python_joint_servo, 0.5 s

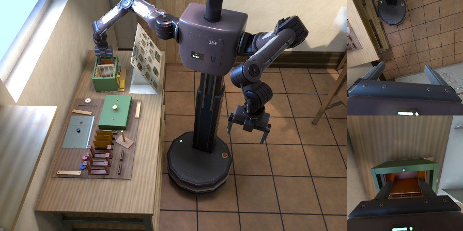R joints 85 122 -135 65 -44 21 17, -34 -722 976, 0 0 -100, -41 91 0, 72. L joints 145 23 -146 73 -84 54 117, 544 284 1406, 0 0 -100, 0 100 0, 110. Torso joints 940. Base. Camera 1208 276 2266, -59 -24 -77, -37 93 -1
right.servo_j([1.482, 2.122, -2.358, 1.127, -0.768, 0.372, 0.297])
right.gripper.move(0.072)
left.servo_j([2.531, 0.400, -2.547, 1.273, -1.465, 0.942, 2.046])
left.gripper.move(0.110)
torso.move(0.940)
base.move(0.000, 0.000, 0.000)

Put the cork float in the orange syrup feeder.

right.servo_j([1.281, 2.247, -2.029, 1.477, -0.894, 0.239, 0.321])
right.gripper.move(0.069)
left.servo_j([2.528, 0.396, -2.548, 1.268, -1.466, 0.944, 2.044])
